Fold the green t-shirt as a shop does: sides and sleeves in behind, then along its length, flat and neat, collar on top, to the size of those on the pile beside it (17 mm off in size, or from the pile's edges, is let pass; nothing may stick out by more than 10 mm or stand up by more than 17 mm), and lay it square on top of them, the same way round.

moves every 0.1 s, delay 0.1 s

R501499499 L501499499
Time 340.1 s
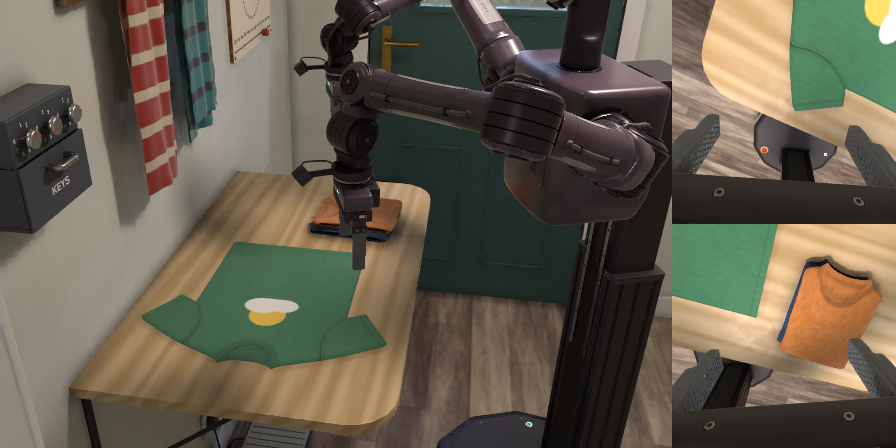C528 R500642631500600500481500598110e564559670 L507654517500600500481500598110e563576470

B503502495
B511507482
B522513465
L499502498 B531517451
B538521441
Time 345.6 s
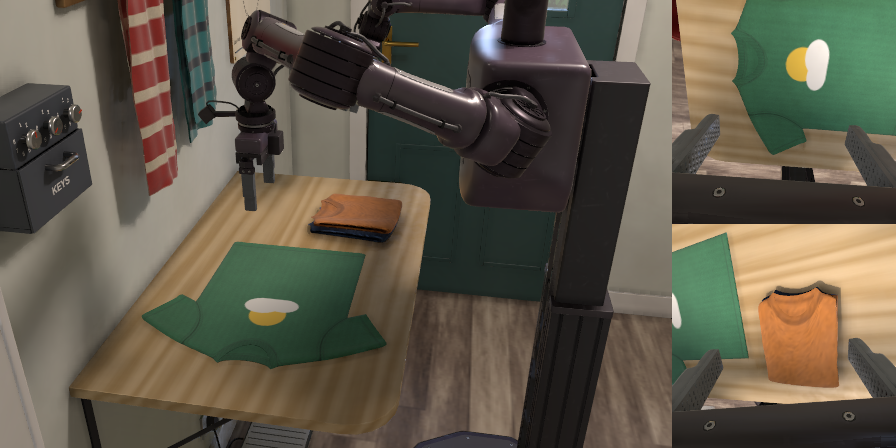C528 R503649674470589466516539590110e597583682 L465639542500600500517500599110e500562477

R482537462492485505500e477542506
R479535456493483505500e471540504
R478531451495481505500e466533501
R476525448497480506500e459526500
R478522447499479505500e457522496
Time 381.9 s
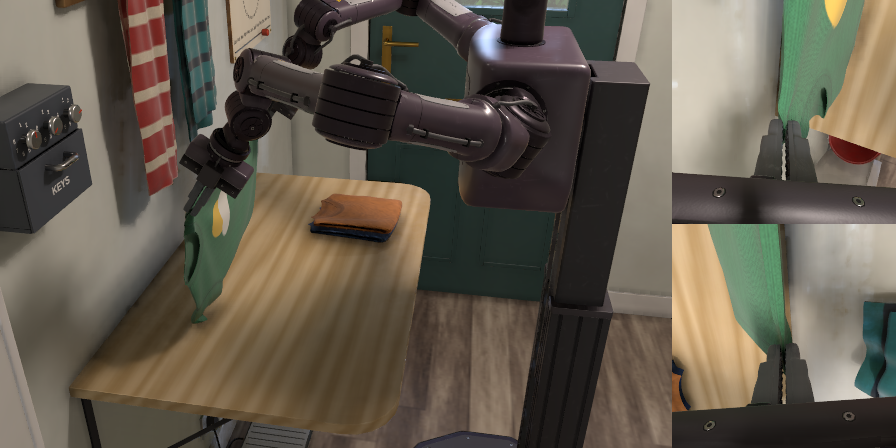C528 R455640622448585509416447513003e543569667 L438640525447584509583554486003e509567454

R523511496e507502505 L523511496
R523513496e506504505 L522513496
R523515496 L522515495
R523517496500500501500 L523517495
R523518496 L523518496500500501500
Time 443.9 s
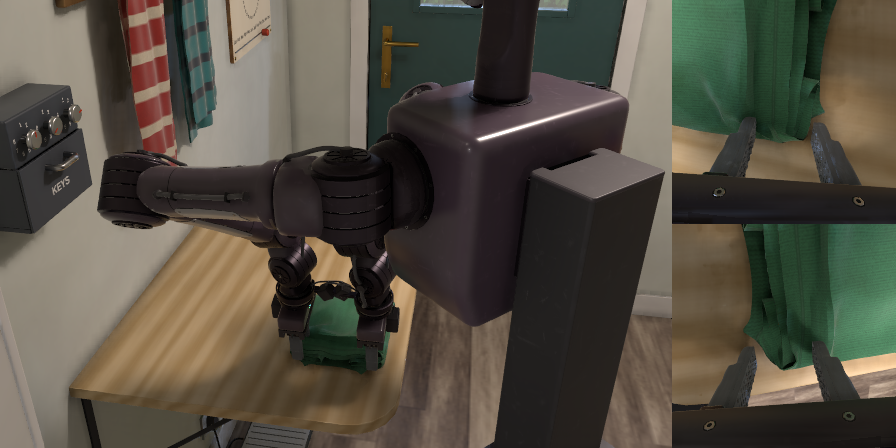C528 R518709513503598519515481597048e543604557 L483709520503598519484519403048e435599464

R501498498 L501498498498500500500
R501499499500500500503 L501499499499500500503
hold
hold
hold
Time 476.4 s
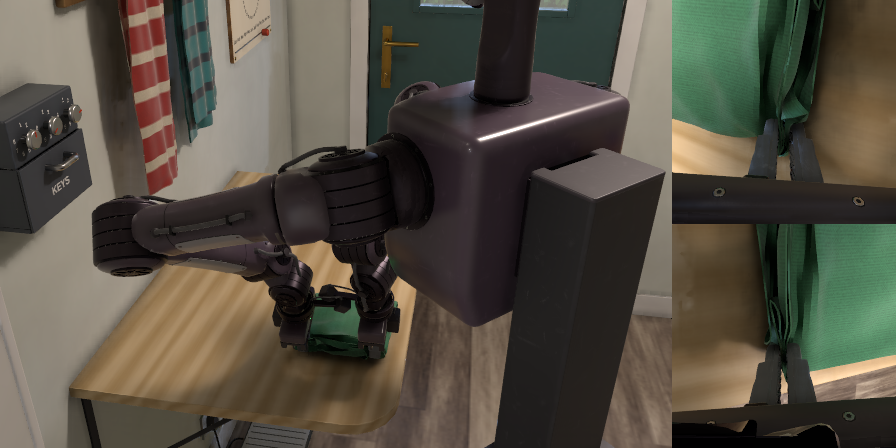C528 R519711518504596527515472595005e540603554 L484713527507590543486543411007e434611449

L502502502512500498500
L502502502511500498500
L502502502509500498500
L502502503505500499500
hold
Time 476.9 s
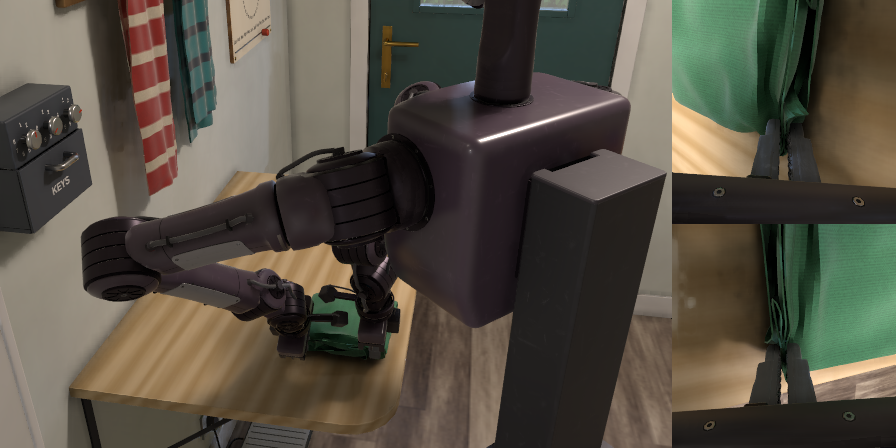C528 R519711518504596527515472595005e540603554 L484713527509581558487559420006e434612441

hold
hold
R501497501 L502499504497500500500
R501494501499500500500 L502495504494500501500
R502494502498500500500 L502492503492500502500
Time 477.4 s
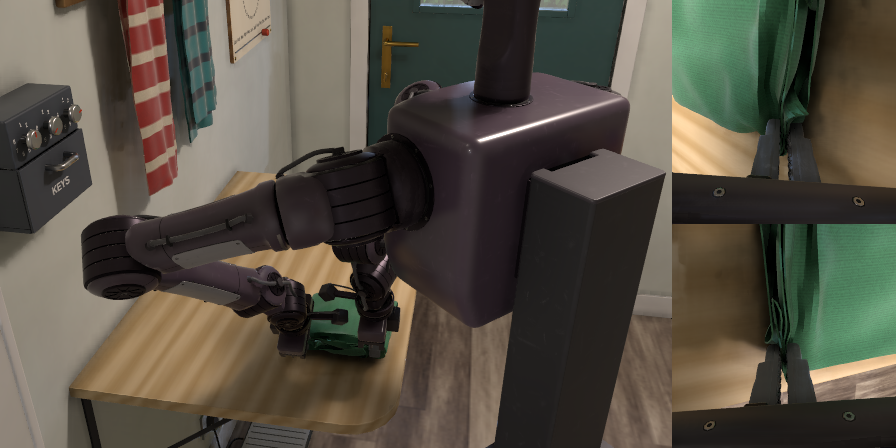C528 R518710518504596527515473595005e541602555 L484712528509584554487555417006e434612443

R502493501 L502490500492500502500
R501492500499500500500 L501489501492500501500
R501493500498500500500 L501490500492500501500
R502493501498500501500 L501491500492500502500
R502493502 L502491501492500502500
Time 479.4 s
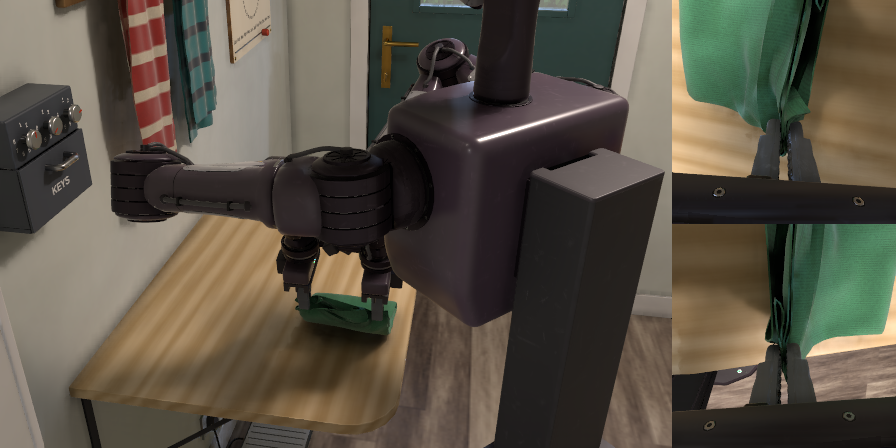C528 R519692524502599515515485598005e552586566 L485692533502599516484516403006e437600470

R502484505498500500500 L502484505497500500500
R502485505497500500500 L502486503497500501500
R503485505497500501500 L502485503497500501500
R503484504 L502485503497500501500e504487510
R502483504498500500500 L502484503497500501500e504482511
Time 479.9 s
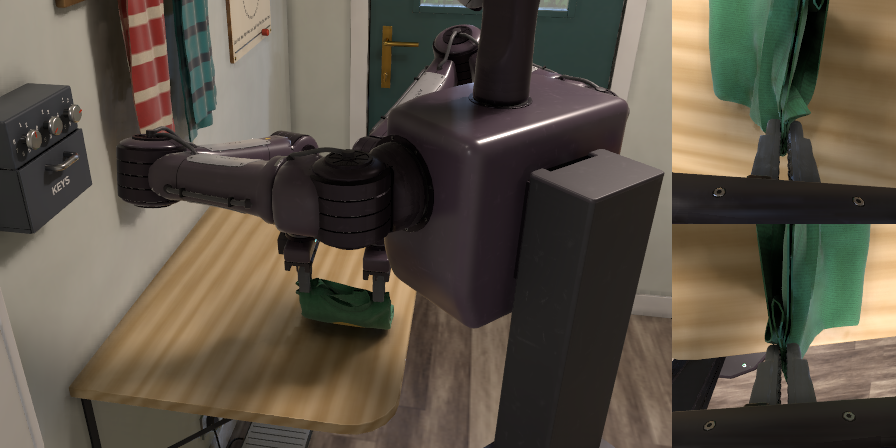C528 R520683527501599511515489598005e558580570 L485684535502599511484511402006e438594474

R501483504498500500500 L502483502497500500500e505480509
R502482504498500500500 L502482502497500500500e505477508
R502481504498500501500e514483503 L501482502498499501500e506477508
R502480503497500501500e513476500 L502481502498499501500e507477507
R503479503497499500500e514480501 L502480502498499500500e508476507
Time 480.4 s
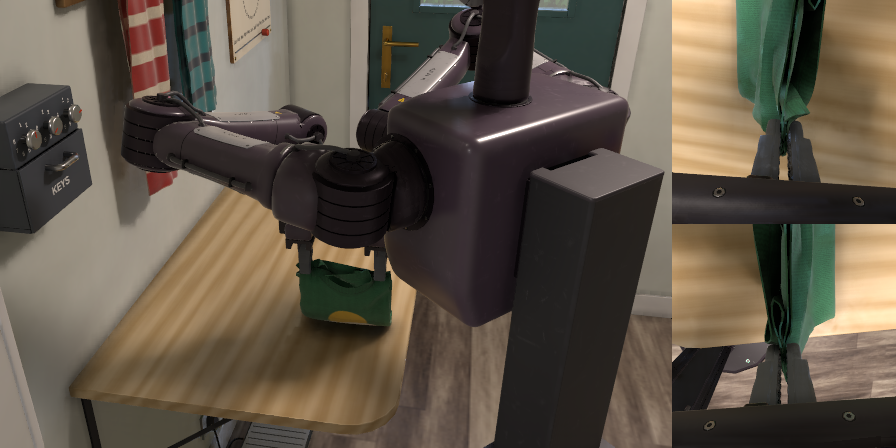C528 R520673529501600507515493599005e565571572 L485674537501600507485507401006e441582478

R503480503498499500500e515488503 L502481502498499500500e508477506
R502481504498499500500e515491503 L502482501497499501500e509477506
R502482504497499500500e515492503 L502483501e510478505
R502483503 L502484501498499500500e510479504
R502484502498499501500 L502485500497499500500
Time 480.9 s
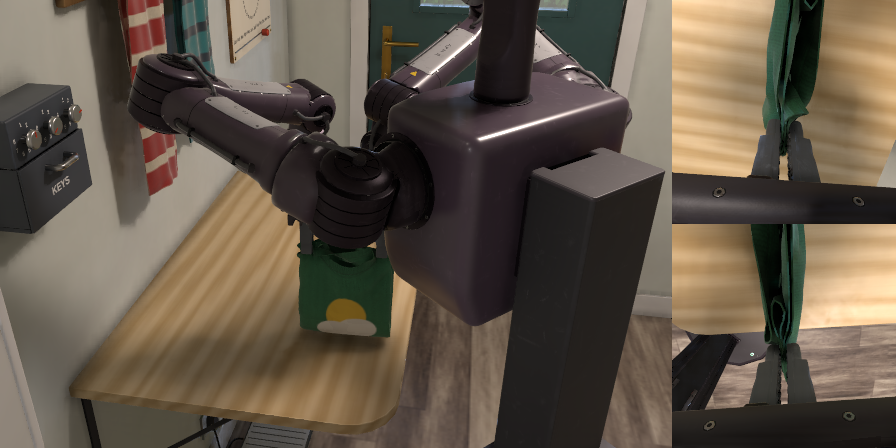C528 R521662532501600503513497599005e573565573 L486664538500600503487503401006e445569480

R502486501497498501500 L502486499497499500500
R503488502497498500500 L502488498497498500500e505492503
R504489502497497500500 L502489496497496500500e506489502
R504489501497495501500 L504490494497494501500e506488501
R505490500497493501500 L505490491497493500500e506490501
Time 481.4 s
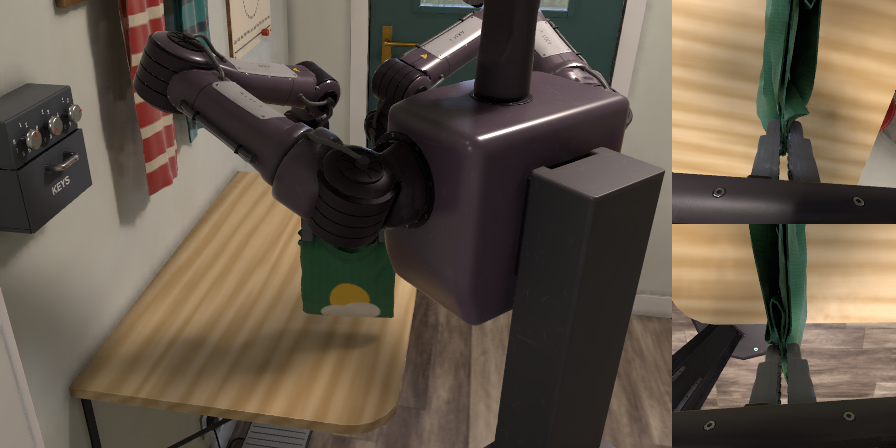C528 R522656533499600497508503600005e581563575 L487658537500600497493497400006e448563481

R507490500496491500500 L506490489496492500500e505489499
R507491500496490500500 L506491487496491500500e505488498
R507492500497490500500 L507493487496490499500e503492498
R507493500497490501500 L507493487497490499500
R506495499497490501500 L507494487497490499500
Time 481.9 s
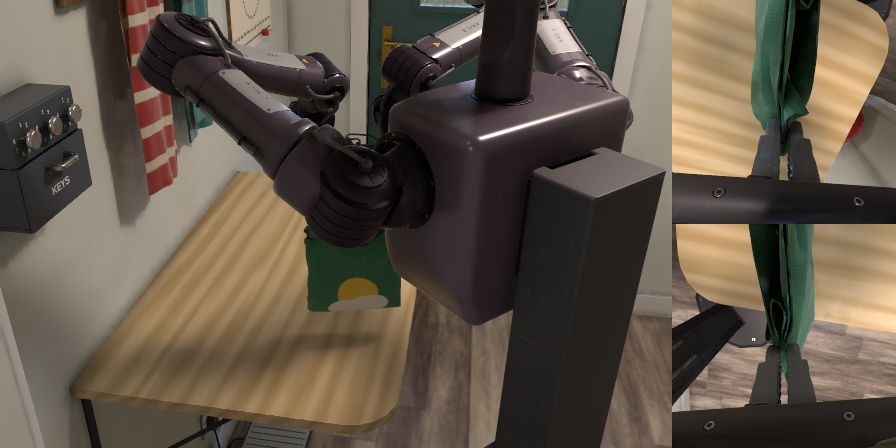C528 R526651534500600491489509599005e588561576 L490654531502600491510491401006e450558479

R506496498497491500500 L508495487497490499500
R506496498497491500500 L508497487497491499500e501496498
R506497498497491500500 L508497488497491499500e504491497
R507498498497491499500 L508497487497491499500e502495497
R507497498497491499500 L509498487497491499500
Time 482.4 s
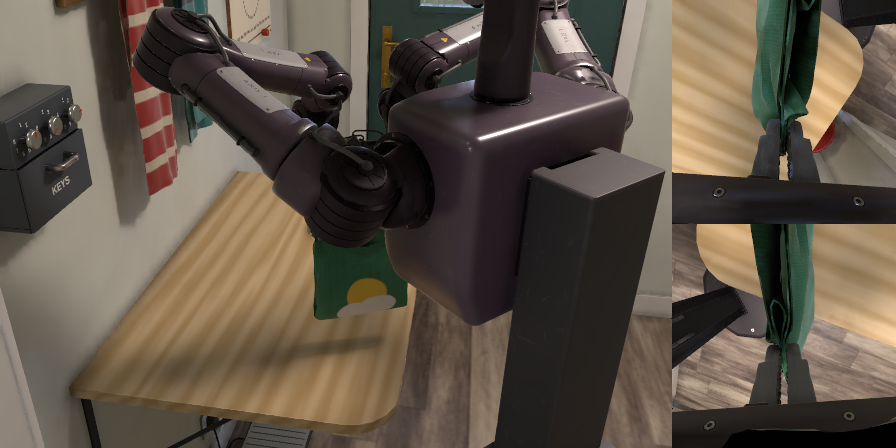C528 R529650533502599485472515595005e592562576 L495652524506599486528485405006e450556477

R506497498497491500500 L509498487498491499500
R505498497497491500500 L509498486498491499500
R506498496498491499500 L510498485497491498500
R506498496498491499500 L511498486497491498500
R506499496497491499500 L511498485498491499500
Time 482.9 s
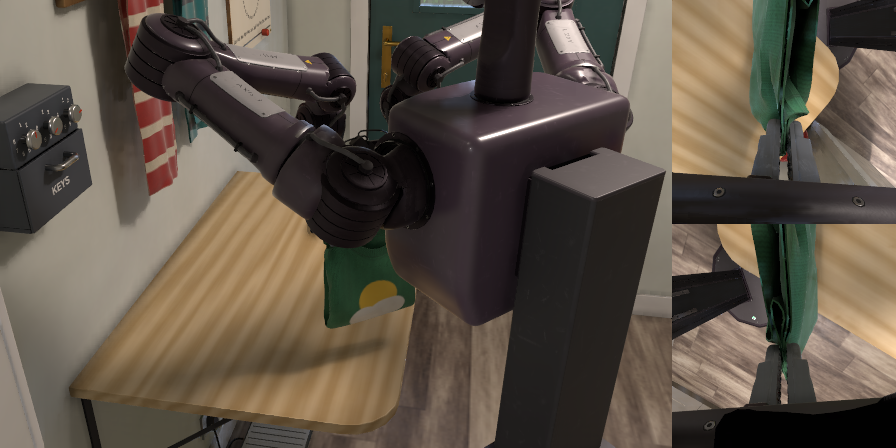C528 R532649532506598481457520588005e594561576 L500651517511598483543480412006e447558474

R506499496497491499500 L512499485498491499500
R506499496498490499500 L512499485498490498500
R506499496498491499500 L511499486498491498500
R503499497499495499500e497496498 L507499491498495499500
L503500496499498499500
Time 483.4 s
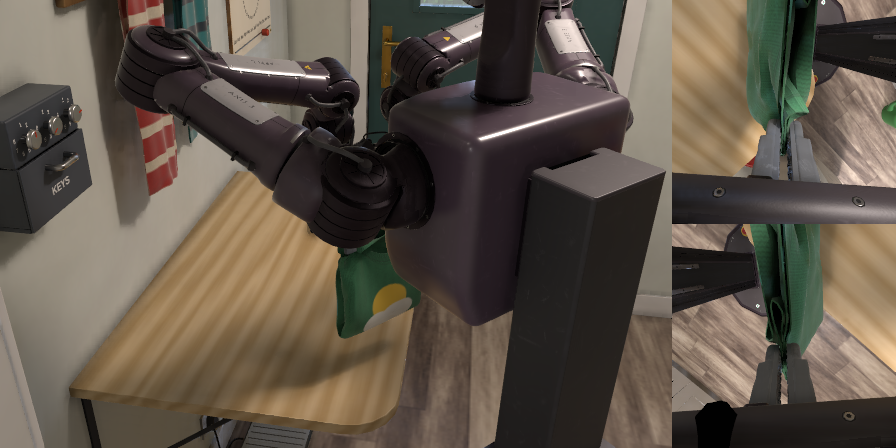C528 R535648531511597478445524580005e593561576 L505651511516597482555476420006e444560472

hold
R501500499
hold
hold
hold
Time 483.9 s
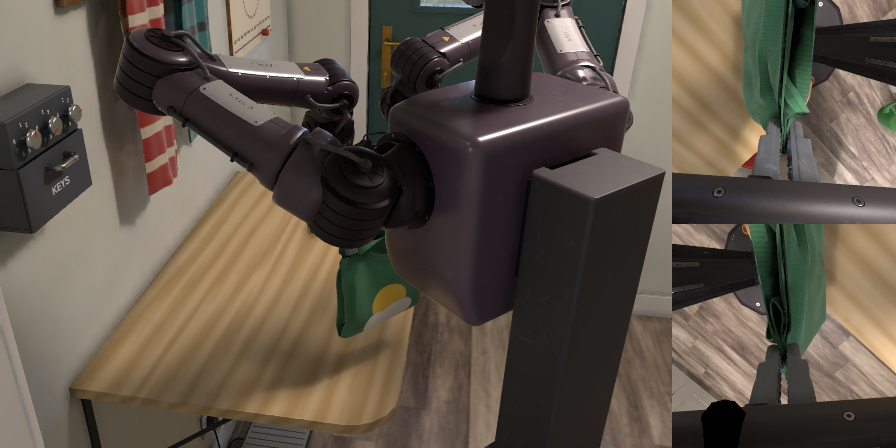C528 R535648531511597478445524580005e593560576 L506651510517597482556476421006e444561471

hold
hold
hold
hold
hold
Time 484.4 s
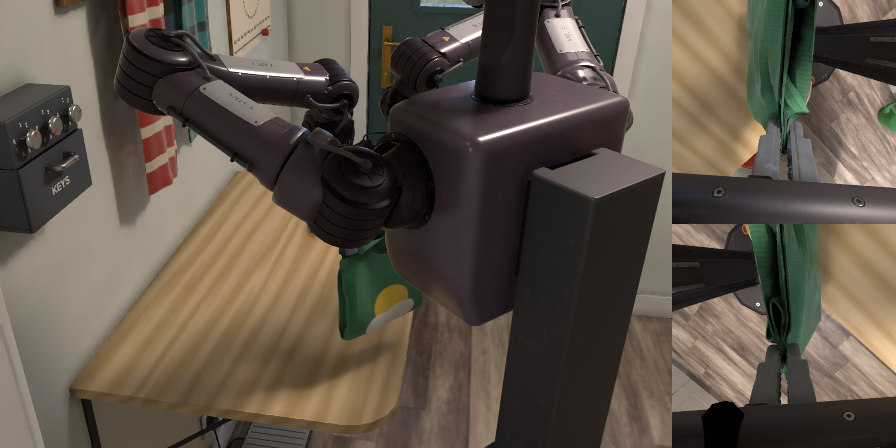C528 R535648531511597478445524580005e593560576 L506651510517597482556476421006e444561471

hold
hold
hold
B501497502
B504491506
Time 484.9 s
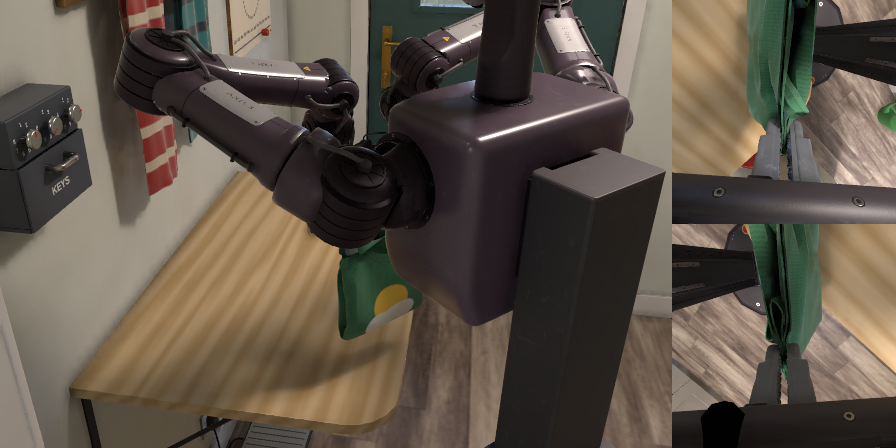C528 R535648531511597478444524580005e593560576 L506651510517597482556476421006e444561472

B507485509
B509480512
B512475515
B514470519
B517465522
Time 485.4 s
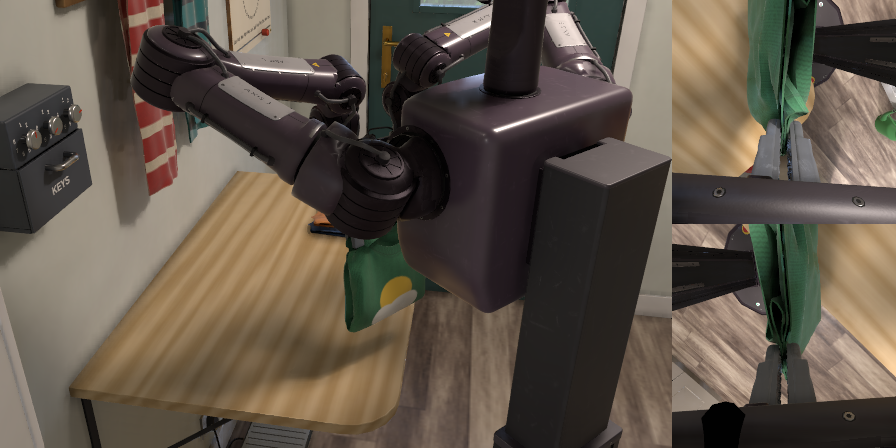C528 R538648541512597479440524577005e594560589 L510651519518597483560476424006e450561477

B519461525
L501499500 B521457528
B523453530
B525449532
B526446534
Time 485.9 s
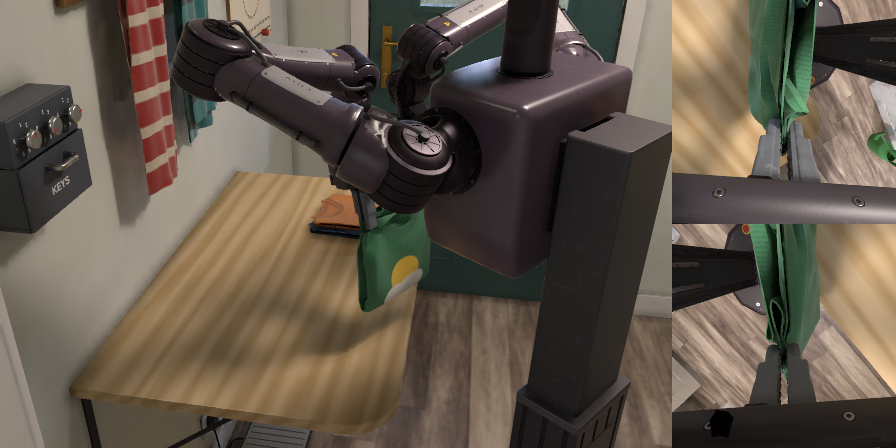C528 R542648563515597481432524569005e592560617 L516651538520597485568476431006e462561489

B527443536
B529441537
B530439539
B531438540
B531437540
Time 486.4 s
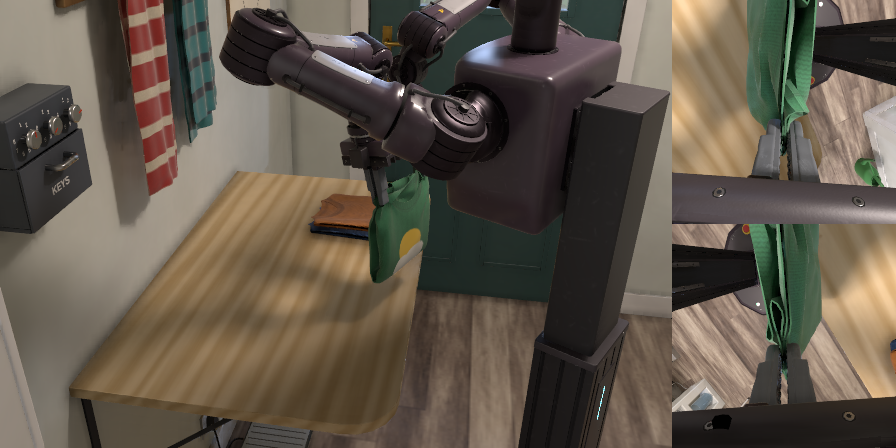C528 R544648589517597483424524560005e587560645 L522651561521597488577476440006e473561503

B532436540
B532436540
B531437540
B530438540
B530440539
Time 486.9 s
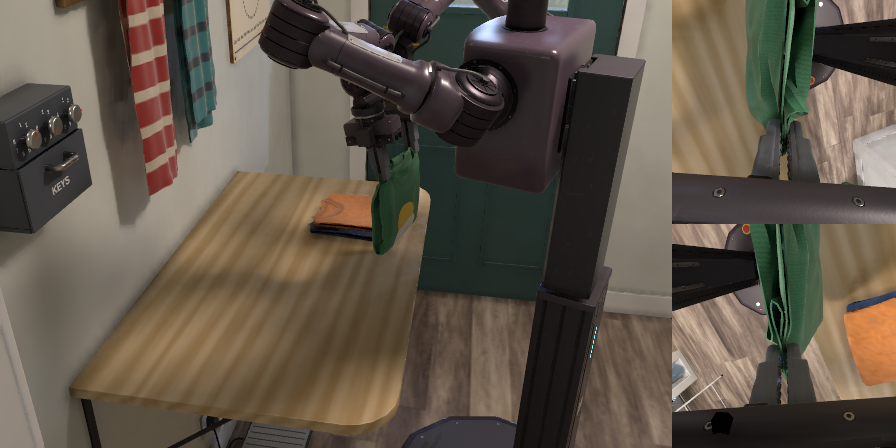C528 R541648621520597485415524547005e575560683 L524651589523597491585476453006e485561525

R501499498500499500500 B529442537
B528444535
B526446534
B524449532
B523453530
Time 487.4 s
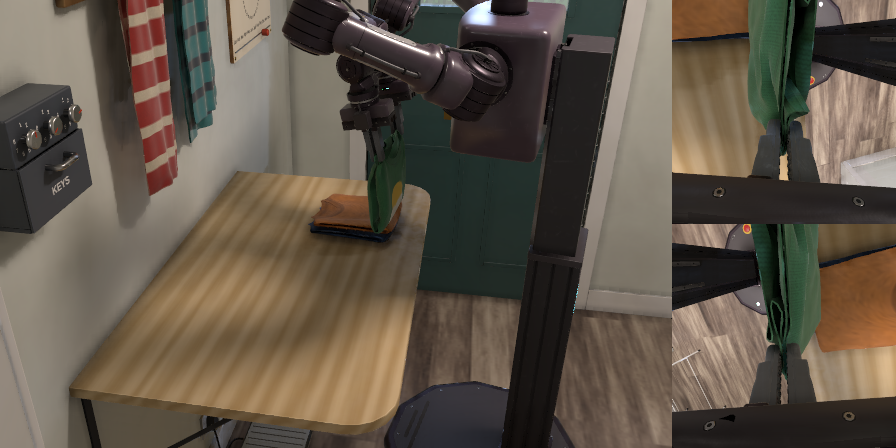C528 R534648650522597488409524533005e556560720 L521651616524597495591476467006e493561549

B521457527
B518462524
B516467521
B514471518
B511476515
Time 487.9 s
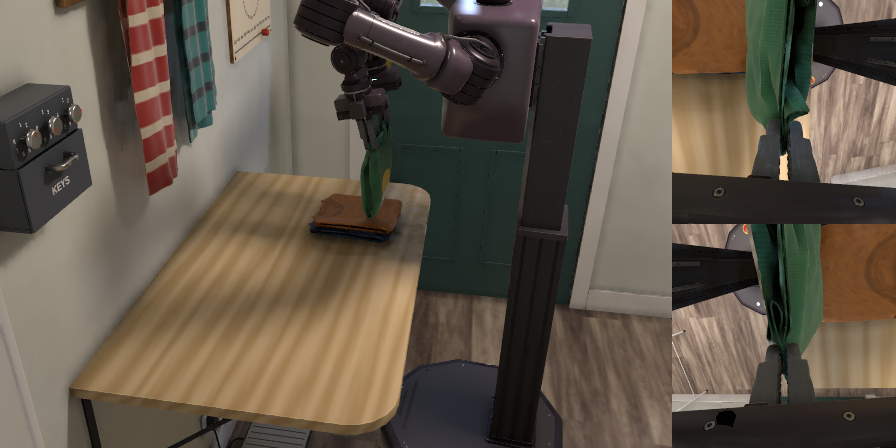C528 R527648667523597490406524525005e543560738 L518651632524597497594476475006e496561562

B508481512
B506487509
B504493505
hold
hold
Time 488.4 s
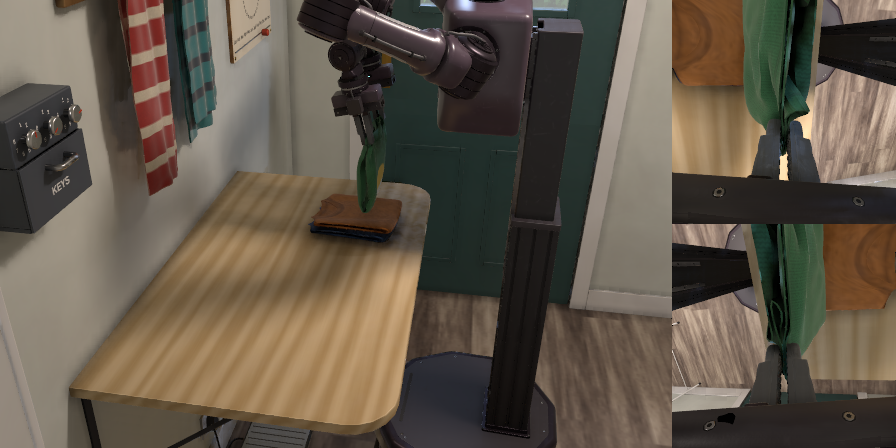C528 R525648672523597491406524522005e539560744 L517651637525597498594476478006e497561566

hold
hold
hold
hold
hold
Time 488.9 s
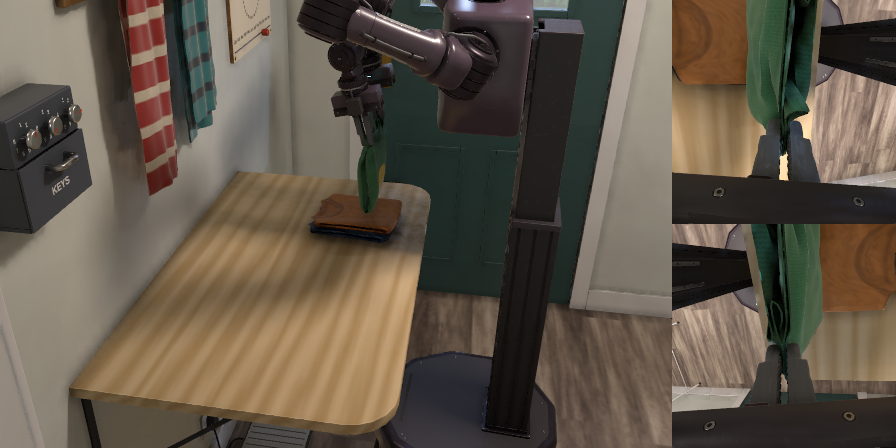C528 R525648672523597491406524522005e539560744 L517651637525597498594476478006e497561566

hold
hold
R509501497499500499500 L509501497500500499500
R516503496499500497500 L516503496500499497500
R518504496499500497500 L518504496500499497500
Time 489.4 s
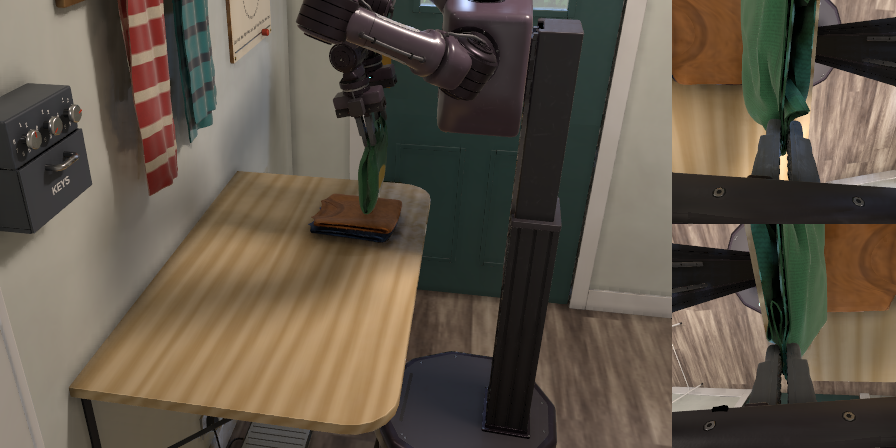C528 R528649671525596490406526522005e539561744 L520652636526596498594474478006e497562566

R517504496498499497500 L518504496500499497500
R515505496498499497500 L516504496500499497500
R513505496499500497500 L513504496499500497500
R511505497499500498500 L511505497499500497500
R510506498499500498500 L510506498
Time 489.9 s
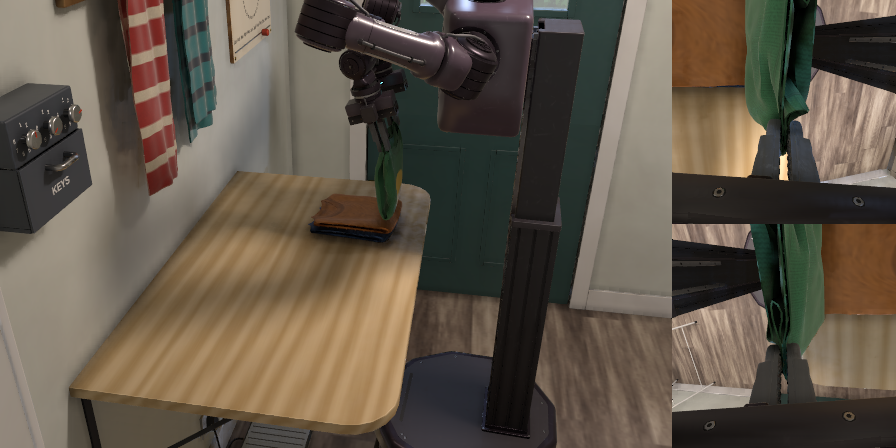C528 R536652669530595488408532521005e538565746 L528654634532595497592468479006e495565565

R509506498 L509506498500499498500
R507506498499499499500 L508506498
R506507498499499499500 L506507498500500499500
R506508498 L506508498500500499500
R506508499500500499500 L505508499500500499500
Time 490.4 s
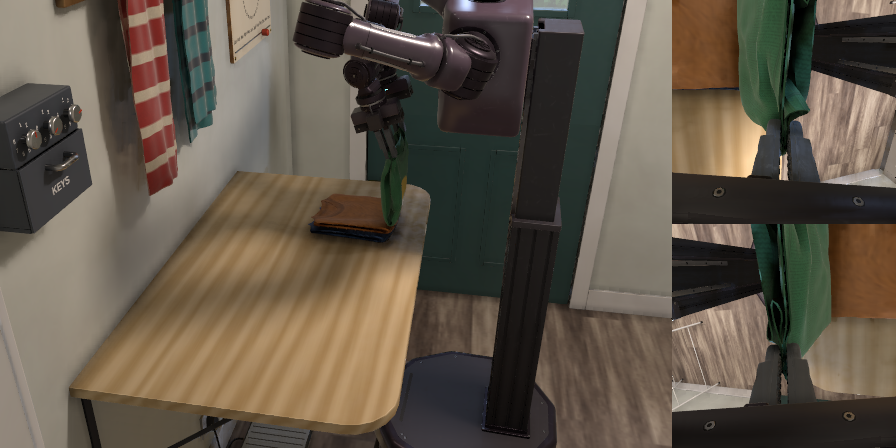C528 R539656668532594487408534521005e537567746 L531658633534594498592466479006e494568565

R505508499500500498500 L504508499500500499500
R504507499e497502498 L503507499499500499500e498502504
R502506499e498501498 L502506499e498501504
R500505500e498502499 L501505500500500499500e499502501
R499505501499500499500e499503499 L499505500
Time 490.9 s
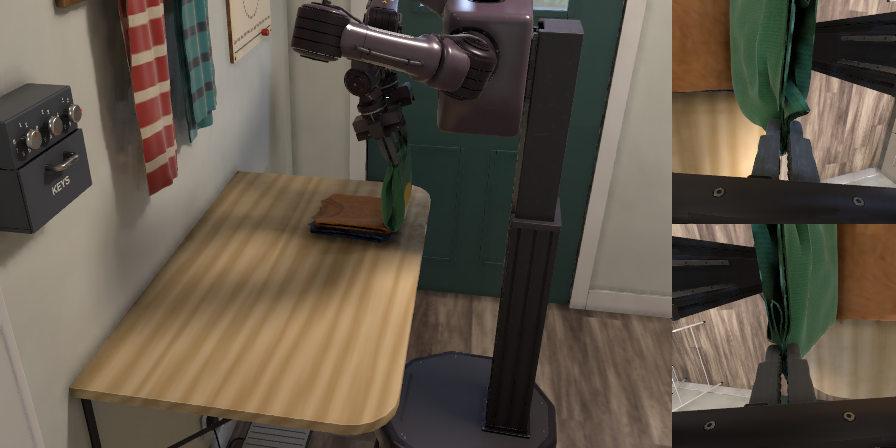C528 R540660668533593487409535521005e535570745 L532663633536593497591464479006e493570567

R496504501 L496504501
R493504502 L494503502
R492504502 L493503502500499499500
R492503502500499499500 L492503502
R491503502 L492503502
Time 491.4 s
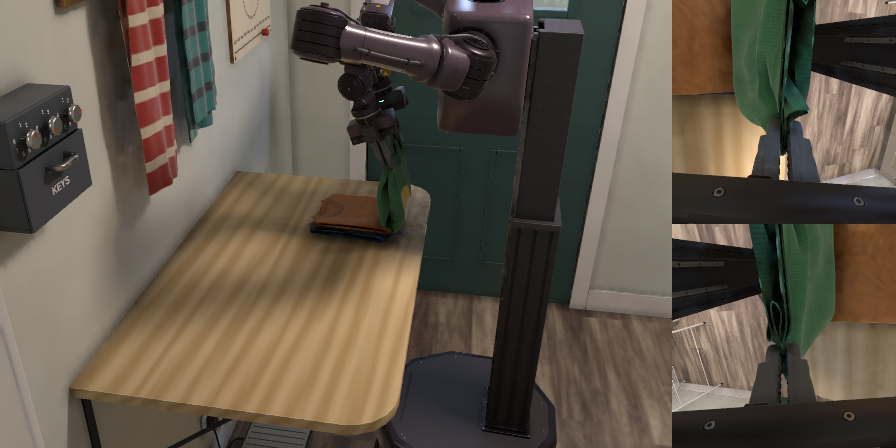C528 R536663669535593487409537521005e534571744 L528665634537593497591463480006e493571567

R491504503 L492504502499500500500
R492505503 L492505502
R492506503500500499500 L492506503500500499500
R491507502 L491506502
R490507502 L490507502
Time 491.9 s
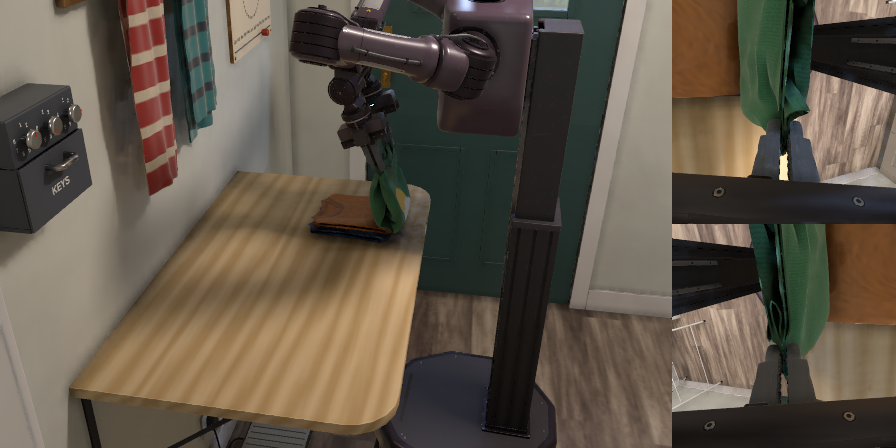C528 R530666670536592487410538520005e532572743 L523668635538592497590462479006e492573569

R490508503 L490507503
R491508503500500499500 L491507503500500499500
R495504501 L495504501
L499501500
R501499500
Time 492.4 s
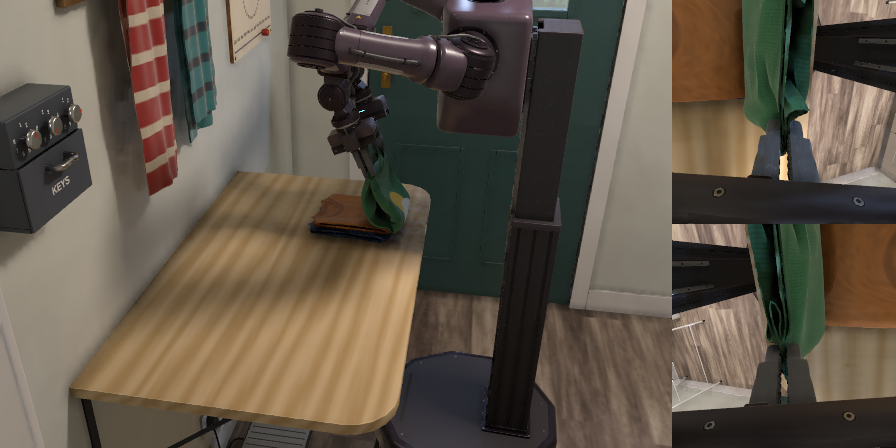C528 R526669671537592487410539521005e531574742 L519671636539592497590461479006e491574571

hold
hold
hold
hold
R500499499 L501499499
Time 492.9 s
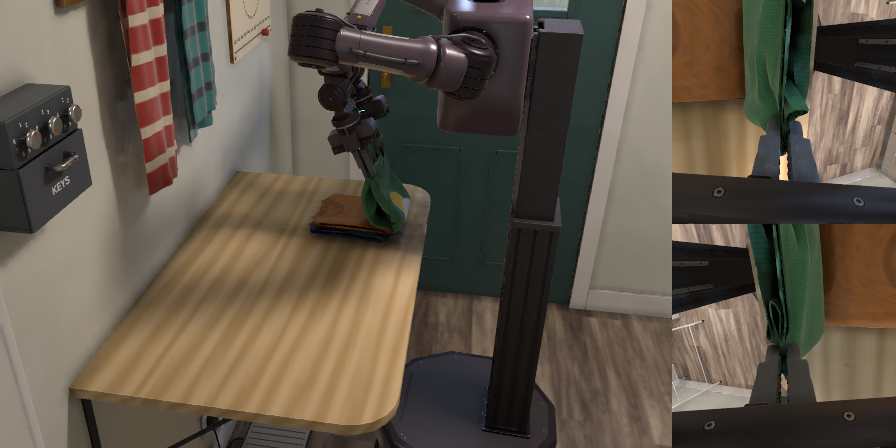C528 R526669672537592487410539521005e531574742 L519671636539592497590461479006e491574571

L501499499
hold
hold
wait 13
R497502501 L497501501
R492504503499500499500 L492503502
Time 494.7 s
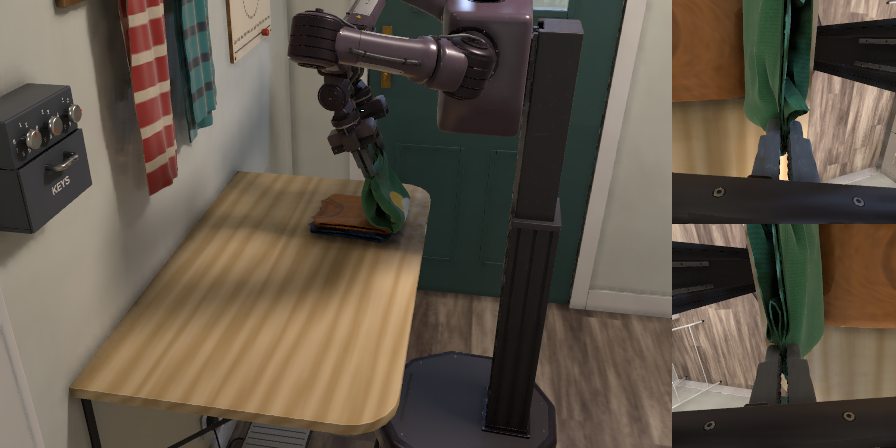C528 R525670671537592487410539521005e531574741 L518671636539592497590461479006e491574571

R490505504 L490505503499500499500
R490505503 L491505503
R491505503500499499500 L492505503500500499500
R492505503 L492505503
R492506502500500499500 L492505502e499500508
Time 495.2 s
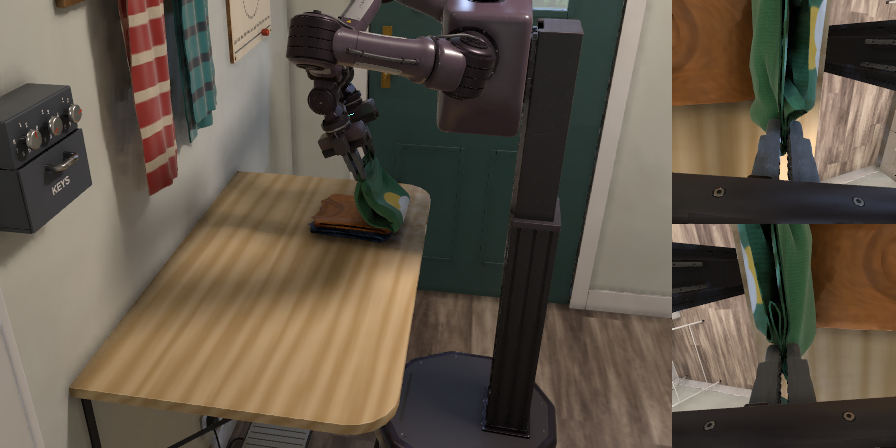C528 R519673673539591486411541520005e529575740 L512674638541591496589459479006e490576574

R492507502 L492506502499499499500
R492507503 L491506503
R492507503499500499500 L492507502500500499500
R492507502 L492507502
R492508502 L492507502
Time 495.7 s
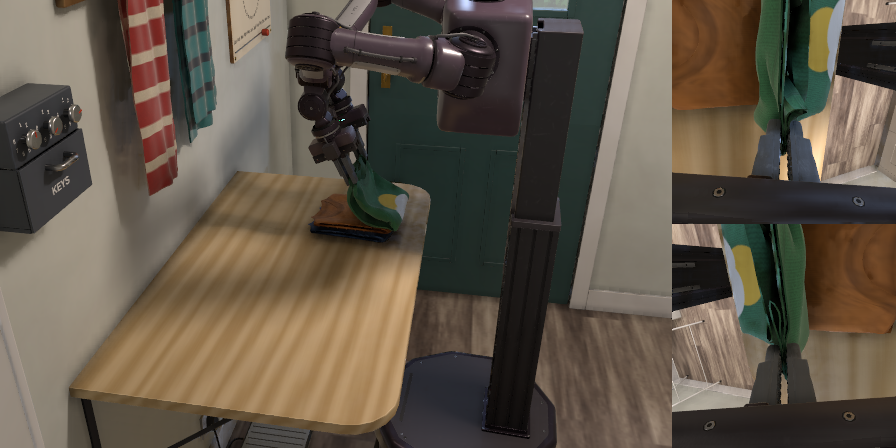C528 R514677675540590485412543520005e527577737 L507678640542590496588458480006e489577578

R492509502500499499500e493502490 L492508502500500499500
R492509502 L493509502
R492509502500500499500 L493510502499500499500
R493510502 L492510502
R493511503 L493510502500499499500
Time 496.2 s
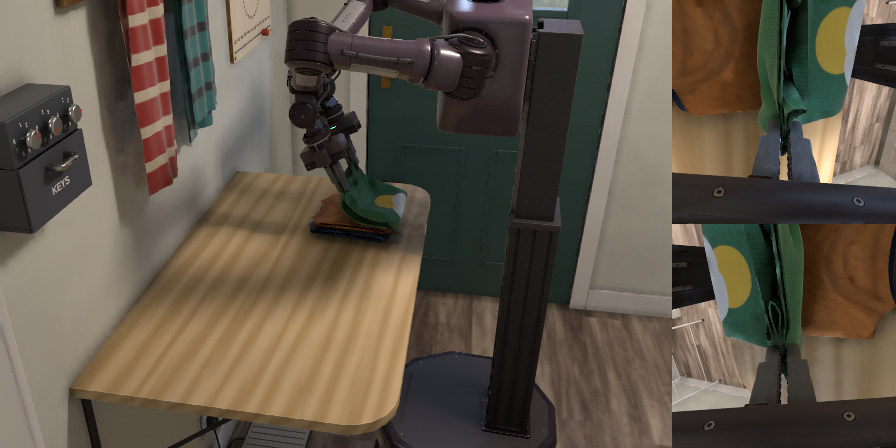C528 R509683676542590485413544520005e524580733 L502684641544590495587456480006e488581582

R493511502500500499500 L494510502
R494510501 L494510501
R494510502 L494509501500500500500
R495510502 L495509502500500499500
R496510501499500499500 L495509502499500499500
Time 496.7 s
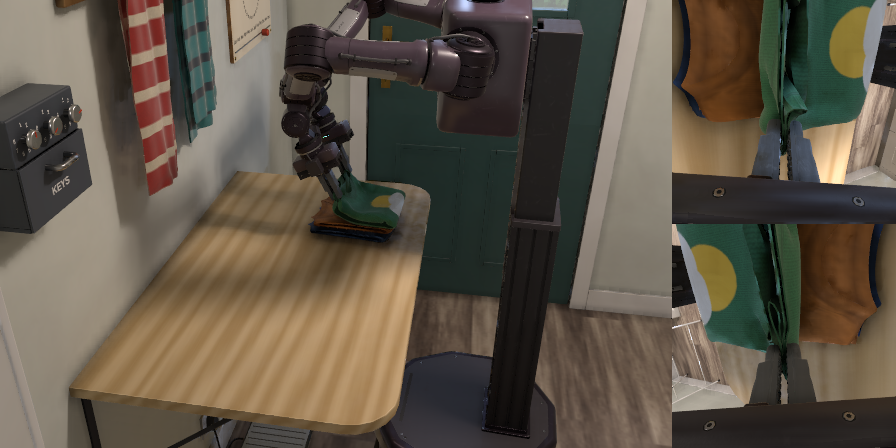C528 R505688677543589485413545520005e522583731 L498689642545589495587455480006e488584585

R496509501 L495509501
R495509502 L496509501
R496509501 L497508501
R497509501500500499500 L497508500500500499500e500503510
R497509501 L497509500
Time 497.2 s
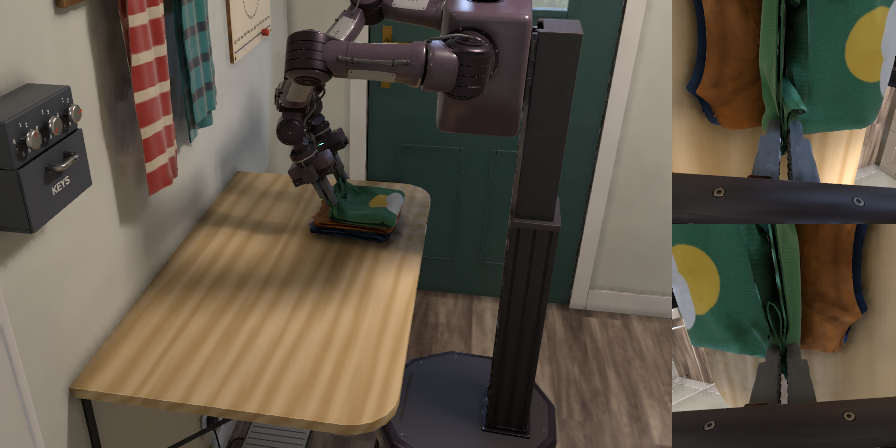C528 R501694678544588484414547520005e519587727 L495695642546588495586453480006e488587590

R497509501 L497508501
L499505500
hold
hold
hold
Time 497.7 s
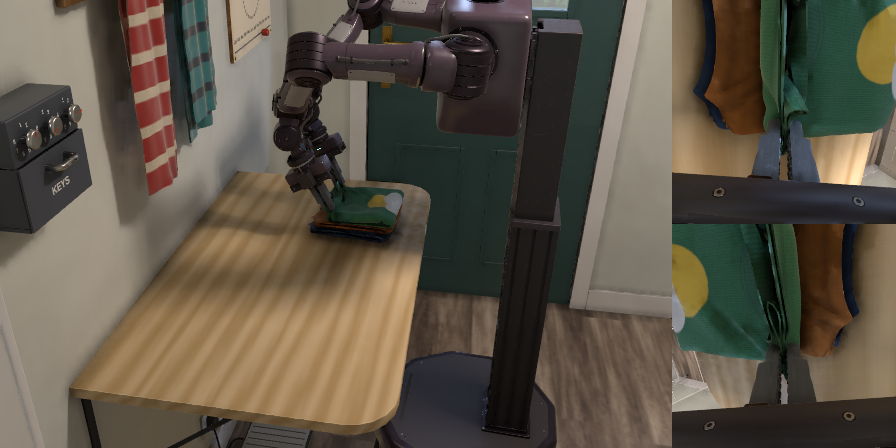C528 R500697678544588484414547520005e519589726 L494697643547588495586453480006e488588591

R500501500 L500501500
R499503501 L498502501
R499504501 L498503501
R499504500 L499503500
R499504500 L499503500
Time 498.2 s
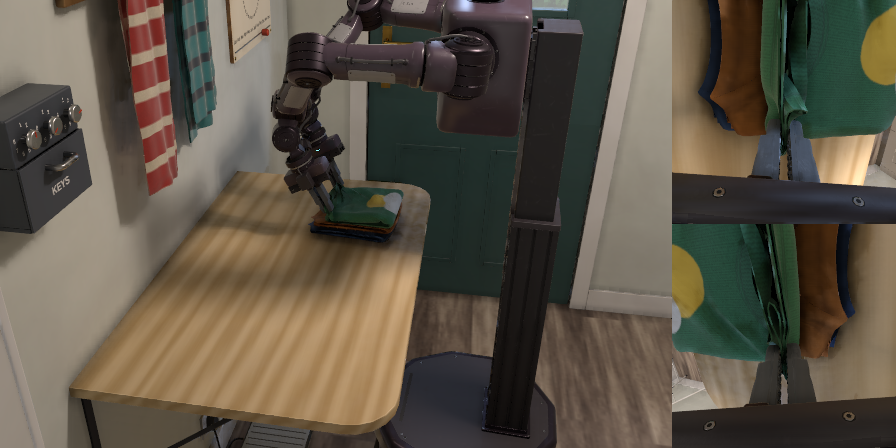C528 R499699678544588484414547520005e518590725 L493699643547588494586453480006e488589592

R499503500 L498503500
R499503501 L499504500
R499503501 L499504501
R498504501 L498503501
R499504501e498508496 L498503501
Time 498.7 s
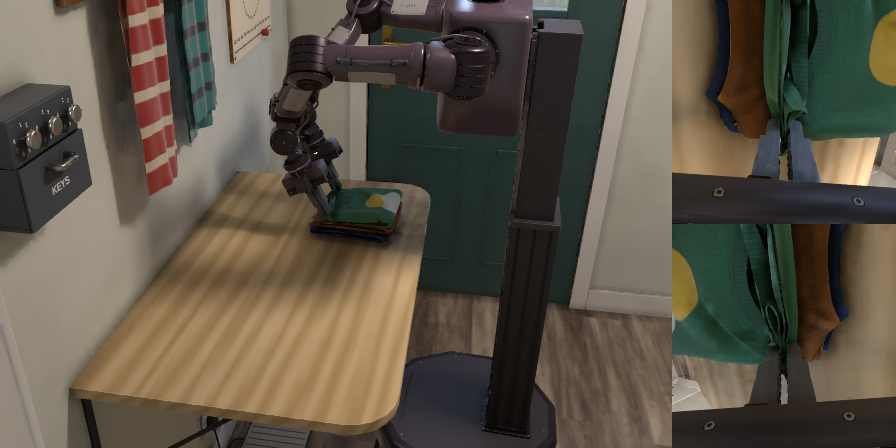C528 R498700678544588484414547520005e518592723 L492700643547588494586453480006e488591594

R500503501e498507497 L499503500
Re498504497
hold
hold
R502500500500499501514 L500501500500500502514
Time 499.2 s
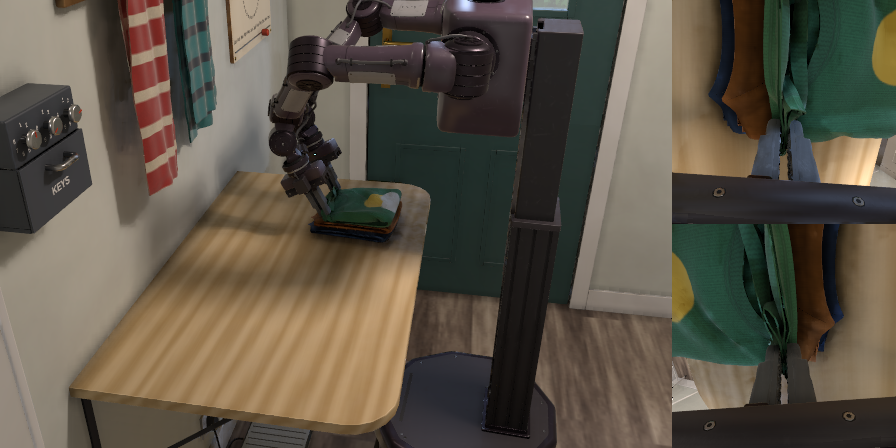C528 R497701679544588484414547520005e518593723 L491701643547588494586453480006e488591595

R501500500501499502523 L500501500501500503522
R499501501501500504500 L499501501501500505500
R498501502502500506535 L497501501502500506534
R497500502502500508500 L496501501502500508500
R495500501502500509517 L495500501502499509525
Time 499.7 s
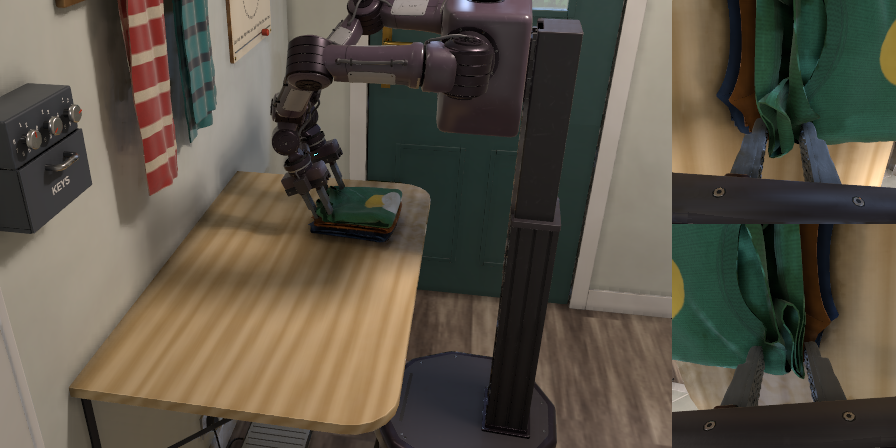C528 R496702679538591486411540520040e519592725 L490702644540591496589460479034e488590593

R495500501502500508500 L495500502502499508500
R495499501502500507508 L495500501502500507507
R494499501501500507500 L494499501502500507500
R494498501501500506500 L494499501502500507500
R496498502501500504500 L496499501501500505500
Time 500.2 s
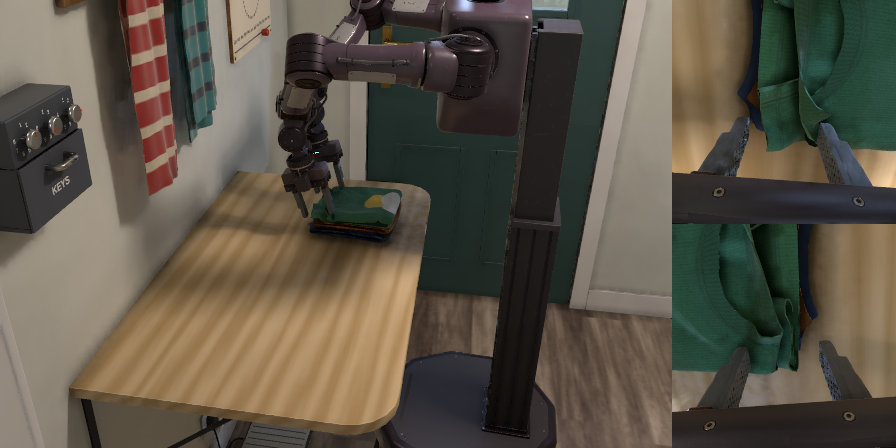C528 R492702680523597489406525521060e521590730 L486702645525597500594475479059e487588588

R497499501501500503500 L497499501501500503500
R498499501501500503500 L498498501501500502500
L499498500500500502500
R501499500500500501500
hold
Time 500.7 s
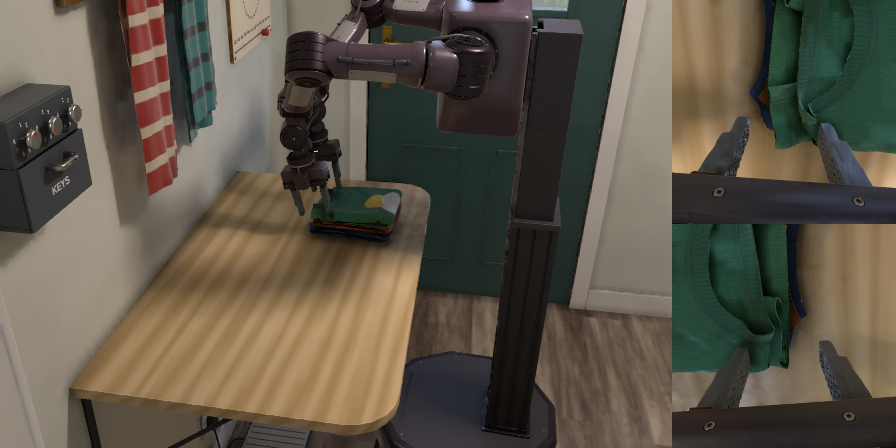C528 R491701680519598490405521521060e521590731 L485701645522598500595479479059e487587588

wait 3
L501500499
hold
hold
L501499499
hold
R501498499 L502498499
R502493499501500502500 L502494499500500502500
R503488499502500503500 L502488500500500504500
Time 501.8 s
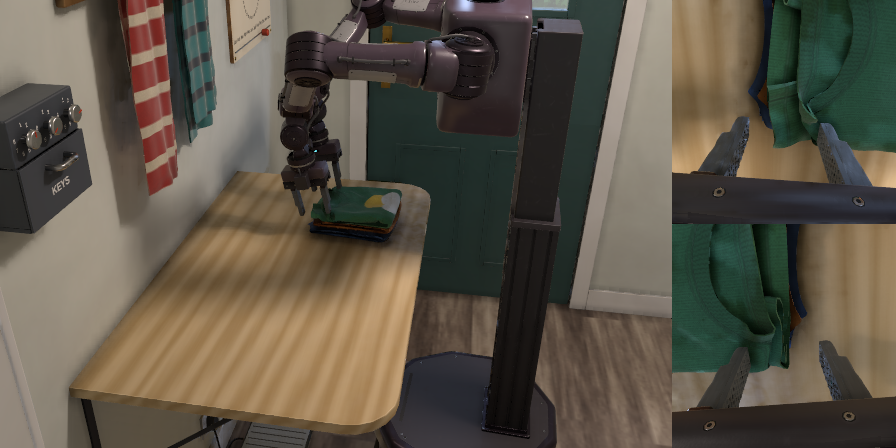C528 R491700680518598490404520521060e521589731 L485700645521598500596480479059e487587587

R504486499503500504500 L503486500500501505500
R504486499503500504500 L503486499500501505500
R504486499502500503500 L503486499500500504500
R504486499502500503500 L502486499500500504500e502487501
R504486499502500504500 L502486499499500504500e502487502
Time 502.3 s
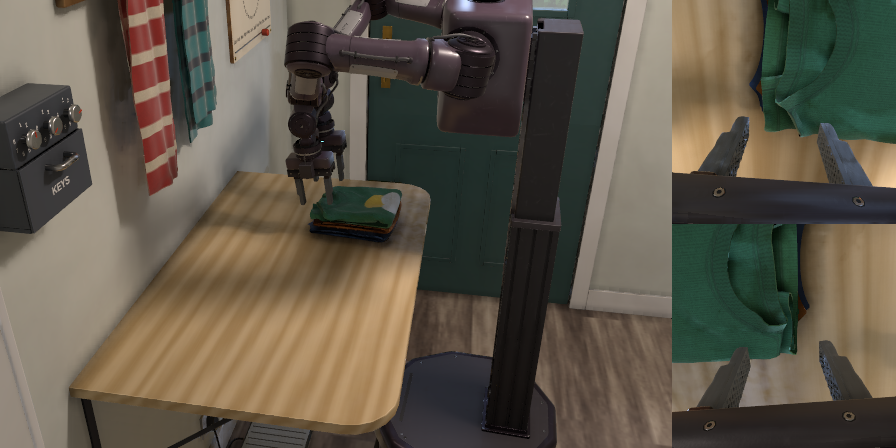C528 R493693680511599495403512522060e523583734 L486693645512599500597488478059e488580584

R504486500502500504500 L503486499499500504500
R504486500503499503500 L503486499500500504500
R503487499503499503500 L503487500500500504500
R503492498501500502500 L502492500
L501498499
